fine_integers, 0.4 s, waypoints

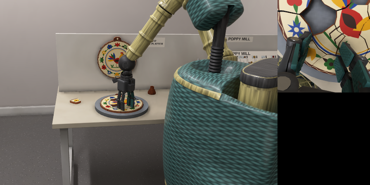R 617 -183 44, 0 0 -100, -13 -99 0, 55. Base. Camera -399 946 711, 59 -72 -36, -76 -65 4
61700,-18259,4423,-31346,1977,14,5452,0,0,0

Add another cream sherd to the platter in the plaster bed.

62254,-18117,5502,-31371,1358,15,5397,28,1,-6
